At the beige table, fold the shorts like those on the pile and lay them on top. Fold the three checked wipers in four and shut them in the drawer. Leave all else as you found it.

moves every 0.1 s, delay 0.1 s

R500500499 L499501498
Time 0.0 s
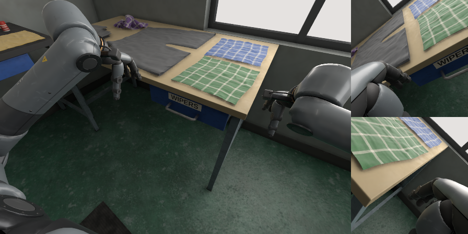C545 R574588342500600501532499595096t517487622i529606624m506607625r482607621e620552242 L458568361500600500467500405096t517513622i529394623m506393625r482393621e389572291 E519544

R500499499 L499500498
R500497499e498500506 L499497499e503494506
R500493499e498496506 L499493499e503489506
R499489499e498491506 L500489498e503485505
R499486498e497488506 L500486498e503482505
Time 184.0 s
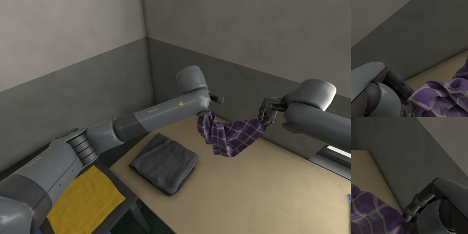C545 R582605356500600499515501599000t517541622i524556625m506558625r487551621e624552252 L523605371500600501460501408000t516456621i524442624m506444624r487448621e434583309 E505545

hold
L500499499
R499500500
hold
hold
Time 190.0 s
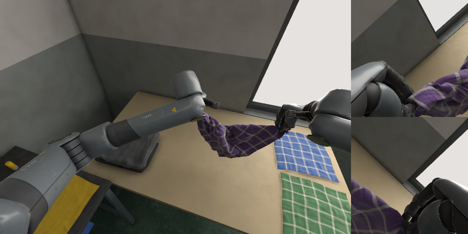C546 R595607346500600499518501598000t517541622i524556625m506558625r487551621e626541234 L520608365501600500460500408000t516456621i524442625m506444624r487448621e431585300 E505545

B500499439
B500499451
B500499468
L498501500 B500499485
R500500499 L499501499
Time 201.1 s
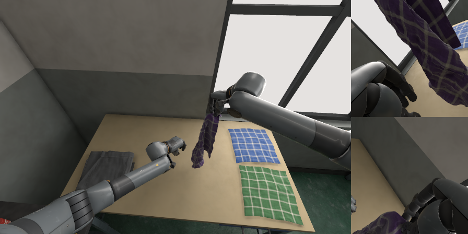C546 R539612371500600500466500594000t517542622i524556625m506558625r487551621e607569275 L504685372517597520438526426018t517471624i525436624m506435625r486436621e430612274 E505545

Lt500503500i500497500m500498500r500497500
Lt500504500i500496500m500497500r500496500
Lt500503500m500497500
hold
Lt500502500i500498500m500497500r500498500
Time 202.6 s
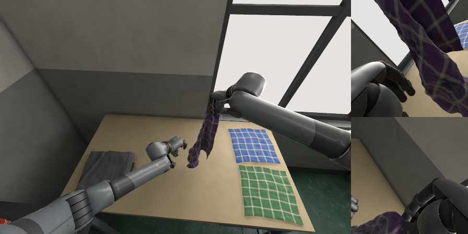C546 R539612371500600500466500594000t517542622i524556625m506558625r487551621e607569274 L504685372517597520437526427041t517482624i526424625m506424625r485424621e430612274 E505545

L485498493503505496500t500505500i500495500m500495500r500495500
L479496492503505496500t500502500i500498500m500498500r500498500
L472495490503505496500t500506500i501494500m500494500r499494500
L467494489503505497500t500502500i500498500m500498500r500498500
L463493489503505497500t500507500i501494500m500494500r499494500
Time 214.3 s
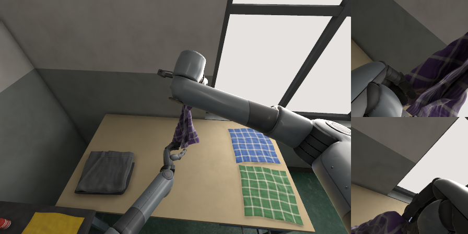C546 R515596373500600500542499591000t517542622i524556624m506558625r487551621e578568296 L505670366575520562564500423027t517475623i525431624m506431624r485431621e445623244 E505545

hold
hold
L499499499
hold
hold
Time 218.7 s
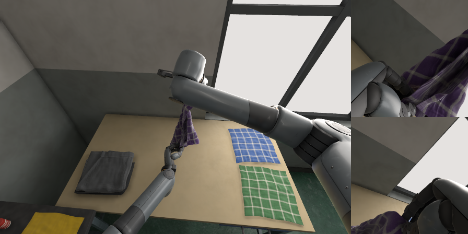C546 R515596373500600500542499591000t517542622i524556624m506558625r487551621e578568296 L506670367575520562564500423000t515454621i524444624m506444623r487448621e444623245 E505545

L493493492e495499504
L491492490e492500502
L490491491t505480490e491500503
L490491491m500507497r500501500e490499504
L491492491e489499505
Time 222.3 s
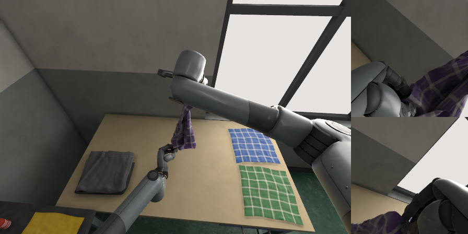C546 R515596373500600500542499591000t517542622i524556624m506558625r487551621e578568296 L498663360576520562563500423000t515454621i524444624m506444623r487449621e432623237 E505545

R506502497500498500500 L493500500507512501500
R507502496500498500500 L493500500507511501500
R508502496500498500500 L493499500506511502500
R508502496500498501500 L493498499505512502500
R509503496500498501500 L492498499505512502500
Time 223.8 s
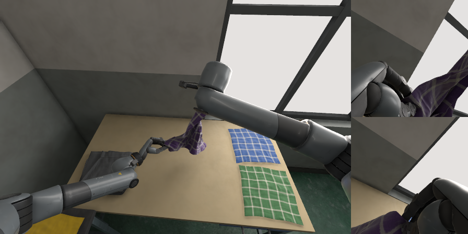C546 R529601369500600501532499595000t517542622i524556624m506558625r487551621e592571287 L486658361595529511504525403000t515454621i524444624m506444624r487449621e401601269 E505545

R511508494500498500500 L492492500500509507500
R511508494500497500500 L492491500500508508500
R511509494 L492491500500507509500
R511509494500498500500 L493490499499507509500
R510510493500498500500e504499497 L494490499499507509500
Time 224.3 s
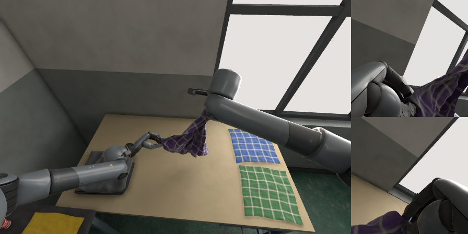C546 R534606367500600501528499596000t517542622i524556624m506558625r487551621e598573282 L481654362590543497486524404000t515454621i524444624m506444624r487449621e395590276 E505545

R510510493500498500500 L494490499499506510500
R510510493500498500500 L494489499499505510500
R509511494500498501500 L495489499499504510500
R509511494500498500500 L496489499499503510500
R508511494500498500500 L496489499499503511500
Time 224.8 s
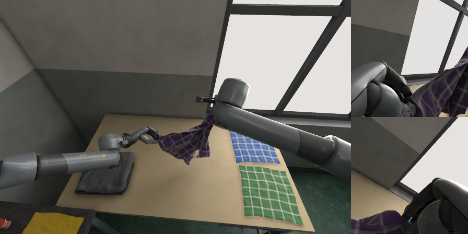C546 R540611365500600501524500597000t517542622i524556624m506558625r487551621e603573277 L478648363580559488472518406000t515454621i524444624m506444624r487449621e390577281 E505545

R508511493500498500500 L496489499499502511500
R507511493500498500500 L497489498499501511500
R507512493500498500500 L498489497499501511500
R506512494500498500500 L499489498499500511500
R506511494500498500500 L499490498499499511500
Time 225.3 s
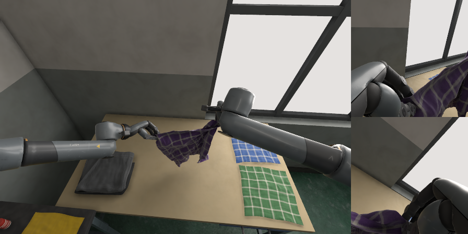C546 R543617362500600500520500598000t517542622i524556624m506558625r487551621e606575272 L475642363565574485467510406000t515454621i524444624m506444624r487449621e388565284 E505545

R505511495500498500500 L500490497499499511500
R505511494500498500500 L501490497499498512500
R504511494500498500500 L501491498500497512500
R504510494500498500500 L501492497500497511500
R503510495500498500500 L501492497500496511500
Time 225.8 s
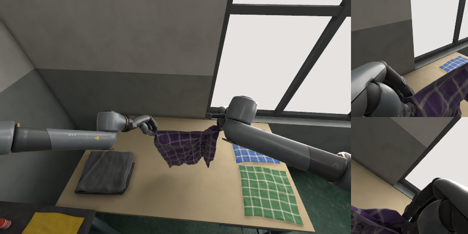C546 R545623360500600500516500599000t517542622i524556624m506558625r487551621e608576269 L474637364549586487470502405000t515454621i524444624m506444623r487449621e388553286 E505545

R503509495500497500500 L501491498500495511500
R502508495 L502492497501495511500e512493514
R502508495500498501500 L502493497502494511500e511496513
R502508495500498501500 L502494497502493511500e513496515
R502508496500498500500 L503493498502493511500
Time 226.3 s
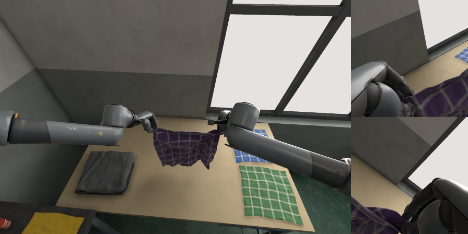C546 R546627359499600500512500599000t517542622i524556624m506558625r487551621e610577266 L474632365531595493480499402000t515454621i524443624m506444623r487449621e389547288 E505545

R502507496500498500500 L503495497502493510500
R501506496500498500500 L502496497502493509500
R501504497 L501497498502495506500
hold
hold
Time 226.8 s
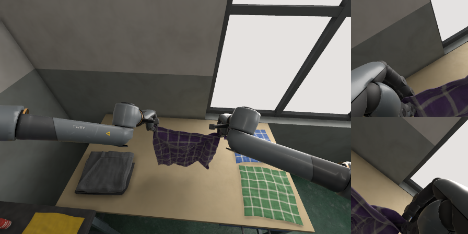C546 R547630358500600500509500600000t517542622i524556624m506558625r487551621e610578264 L474630365518598499491500400000t515454621i524443624m506444623r487449621e392546292 E505545

R500500498
hold
hold
L500502497
L500503497
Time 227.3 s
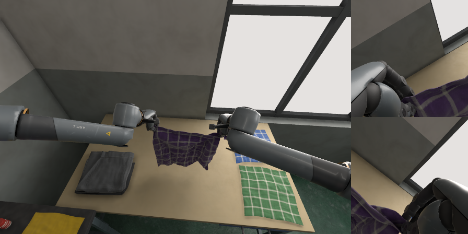C546 R547630358500600500509500600000t517542622i524556624m506558625r487551621e610578264 L475630365518598499491500400000t515454621i524443624m506444623r487449621e392546292 E505545

hold
hold
hold
hold
hold
hold
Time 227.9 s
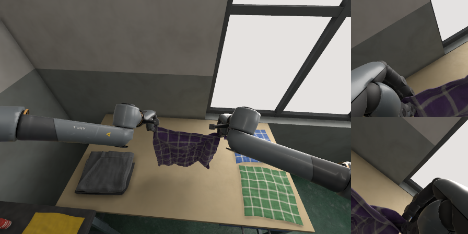C546 R547630358500600500509500600000t517542622i524556624m506558625r487551621e610578264 L475630364518598499491500400000t515454621i524443624m506444623r487449621e392546292 E505545

hold
hold
hold
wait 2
R501505498e495505509 L500505498e509506508
R501512498e495513509 L500513498e509514508
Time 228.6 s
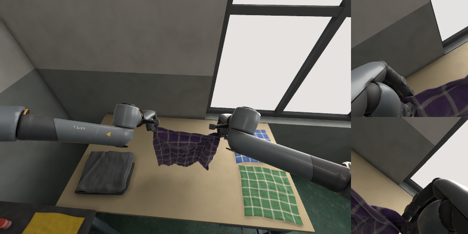C546 R547630358500600500509500600000t517542622i524556624m506558625r487551621e610578264 L475630364518598499491500400000t515454621i524443624m506444623r487449621e392546292 E505545

R500520498e494521509 L500521498e508522508
R500526499e493525508 L500526498e508527508
R500528499e492526508 L500527498e509528508
R500524498e493524508 L500524498e508525508
R501521497e494523508 L500521497e508523508
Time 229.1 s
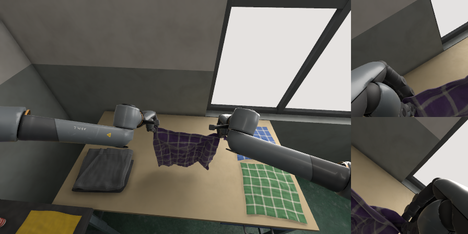C546 R547632358500600500509500600000t517542622i524556624m506558625r487551621e610579265 L475632365518598498491500400000t515454621i524443624m506444623r487449621e393548292 E505545

R501519497e494522508 L499519497e508522507
R501513498e495519509 L499514498e507518507
L500506498e506509507
Le507503508
Re493501508 Le508502508
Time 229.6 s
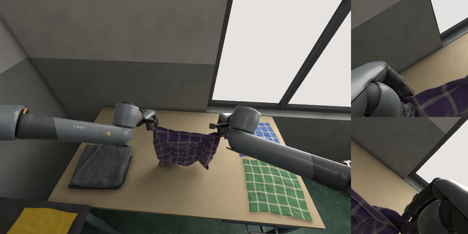C546 R547629358500600500509500600000t517542622i524556624m506558625r487551621e610577265 L475630365518598498491500400000t515454621i524443624m506444623r487449621e392545292 E505545

hold
hold
hold
hold
R499501478 L498501477499500501500
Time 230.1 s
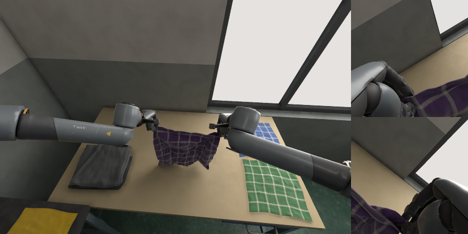C546 R547630358500600500509500600000t517542622i524556624m506558625r487551621e610577265 L475630365518598499491500400000t515454621i524443624m506444623r487449621e392546292 E505545

R497501457498500500500 L496501456498500502500
R496501448497500500500 L495500448497500502500
R496499450498500500500 L495500450497500502500e495497493
R497501455497500500500e507496490 L496501456497500502500e496497495
R498503461497500500500e505496492 L497502462497500502500e497498496
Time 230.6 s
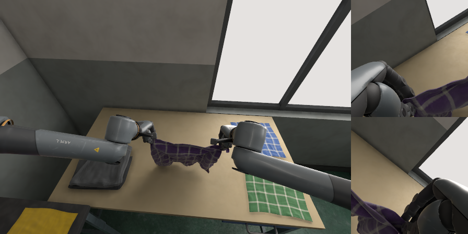C546 R545629338499600497509503600000t517542622i524556624m506558625r487551621e617575255 L472630344515599495491496400000t515454621i524443624m506444623r487449621e386544285 E505545

R498503466497500500500e503498494 L497503466497500502500
R498502469497500500500 L497502468497500503500
R498502471497500500500 L498502470497501503500
R498502474497500500500 L498502474497501502500
R499502479497500500500 L498502479497500502500
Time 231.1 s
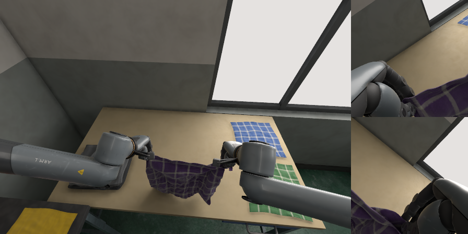C546 R544630322499600493509508599000t517542622i524556624m506558625r487551621e619573248 L471630328511599490491491401000t515454621i524443624m506444623r487449621e383543280 E505545

R500503484497500500500 L499502484497500502500
R500503489497499500500 L500503489497500502500e507493511
R501504493497500500500 L500504492497500502500e511488515
R501505497497500500500 L502503495498501501500
R501507500 L502505498499501501500
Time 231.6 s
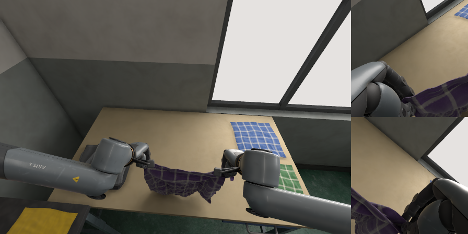C546 R543631314499599487509513599000t517542622i524556624m506558625r487551621e620573245 L470631321508599486492486401000t515454621i524443624m506444623r487449621e383541281 E505545

R500509503499500500500 L500509503499500501500
R501511506499500500500 L499512507
R501513508 L499514509499500500500
R502514509499500500500 L500515510499500500500
R502514509 L501514509499500500500
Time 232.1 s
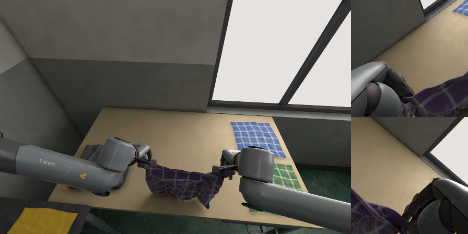C546 R543636317499599484509516598000t517541622i524556624m506558625r487551621e619575247 L471635324507598483491484402000t515454621i524443624m506444623r487449621e386542284 E505545

R502513509499500500500 L501514509499500500500
R501513509 L500513509
R501513510 L500513509
R501513511 L500513510
R502512511 L501513512e514505515
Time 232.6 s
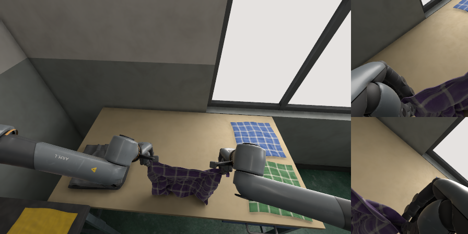C546 R544642323499598483509517598000t517541622i524556624m506558625r487551621e616579250 L471642330507598482491482402000t515454621i524443624m506444623r487449621e388546288 E505545

R502512512e492506515 L501512512
R502513513e491505516 L501512513
R502512514 L501513513
R502513514 L501513514
R502513514 L501513514
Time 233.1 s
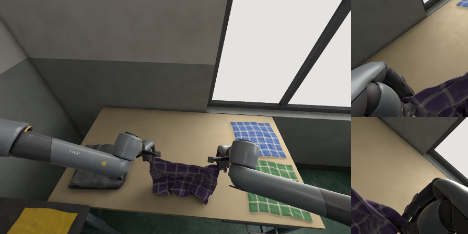C546 R545649331499598483509517598000t517541622i524556624m506558625r487551621e613581254 L472649337507598482491482402000t515454621i524443624m506444623r487449621e392549292 E505545

R501513514 L501513514
R502513514 L501513514
R502513514 L502513514
R502513514 L501513514
R502513514 L501513513
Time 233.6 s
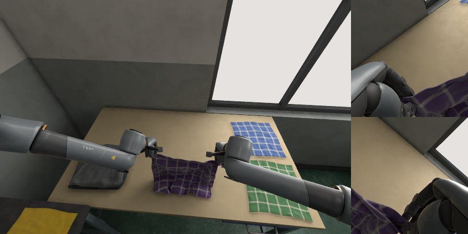C546 R545655339499598483509517598000t517541622i524556624m506558625r487551621e610585258 L473655346507598482491482402000t515454621i524443624m506444623r487449621e397553296 E505545

R502513513 L501514512
R502513513 L501514512
R501513513 L501514512500500501500e520508513
R502513513 L501513512e521509513
R502514512 L501513513e520511511
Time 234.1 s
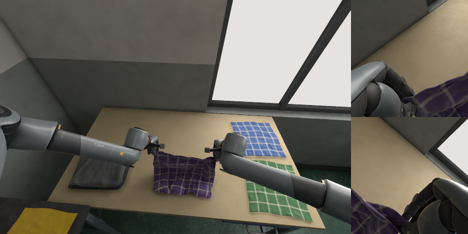C546 R546662348499598483509517598000t517541622i524556624m506558625r487551621e605588263 L473662354507598481491482402000t515454621i524443624m506444623r487449621e402558299 E505545

R502514512 L501514512e518511509
R501513512 L501514511e519511509
R501513513 L500514512e522512510
R502513513 L500514512
R502514512 L501515511
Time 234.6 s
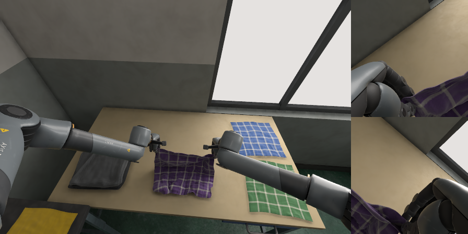C546 R547669356499598483509517598000t517541622i524556624m506558625r487551621e600591267 L474669362507598481491482402000t515454621i524443624m506444623r487449621e408562302 E505545

R502514512 L501514512
R502514512 L501514512
R501514512 L500514511
R501514511 L500514510
R502514512 L500514510
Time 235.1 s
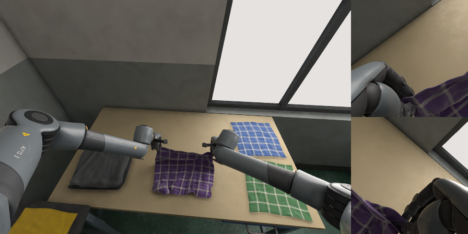C546 R548677363499598483509518598000t517541622i524556624m506558625r487551621e593594272 L475677370507598481491482402000t515454621i524443624m506444623r487449621e415568304 E505545

R502513511 L501514508
R501508505 L500509504
hold
hold
hold
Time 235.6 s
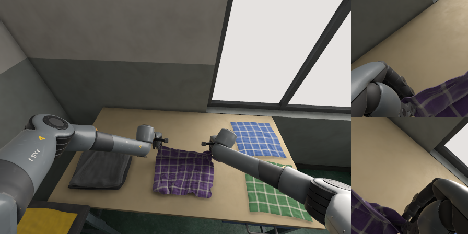C546 R548682368499598483509517598000t517541622i524556624m506558625r487551621e587595274 L475682375507598481491482402000t515454621i524443624m506444623r487449621e420573304 E505545

hold
hold
L499501497
L499500497
R500500498 L499500497
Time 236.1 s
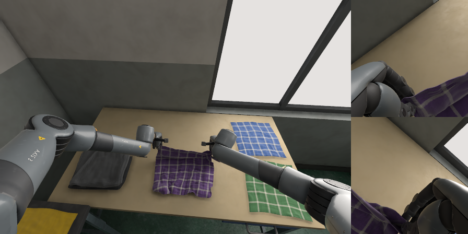C546 R548682368499599483509517598000t517541622i524556624m506558625r487551621e587595274 L475682375507598482491482402000t515454621i524443624m506444623r487449621e420573305 E505545

hold
hold
hold
hold
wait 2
Re492500510 Le513501505
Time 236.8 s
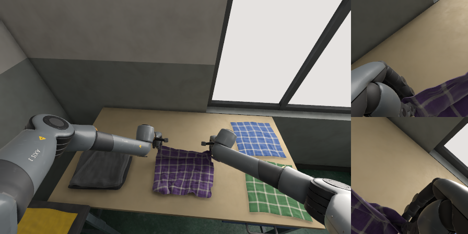C546 R548682368499599483509517598000t517541622i524556624m506558625r487551621e587595275 L475682375507598482491482402000t515454621i524443624m506444623r487449621e420573305 E505545

L499500496
Re494504509 Le509504505
Re494507508 Le508506504
Re495508507 Le508507504
Re495507508 L499499497e508506505
